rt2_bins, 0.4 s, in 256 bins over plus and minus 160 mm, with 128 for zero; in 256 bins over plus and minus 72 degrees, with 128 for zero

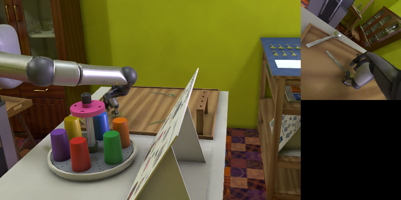R 450 76 823, -6 4 -100, -80 59 7, 10, tips 14 23 90, 15 55 92, 5 36 62, -8 34 55. Base. Camera 897 -1037 1336, -23 90 -37, 97 23 -4

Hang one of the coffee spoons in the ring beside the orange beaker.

0 128 128 121 128 128 129 221 128 128 128 128 128 128 128 128 128 128 128 128 128 128 128
